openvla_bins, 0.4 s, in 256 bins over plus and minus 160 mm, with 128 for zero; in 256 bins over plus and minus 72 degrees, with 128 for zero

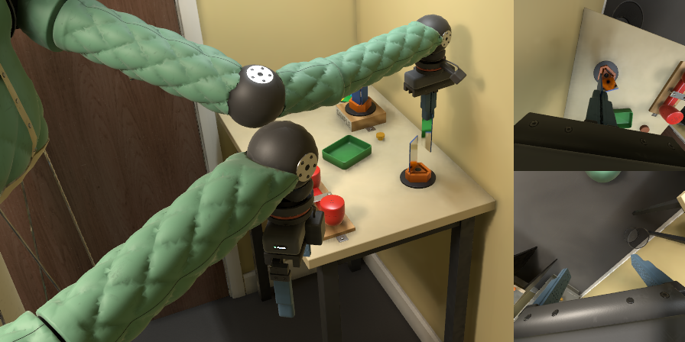R 54 150 972, 11 81 58, 24 -58 78, 110. L 413 -138 1664, 11 81 58, -92 31 -26, 2. Base. Camera 1072, -11 -81 -57

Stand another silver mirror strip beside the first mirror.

128 128 128 128 128 128 255 128 153 142 128 128 128 0 128 128 128
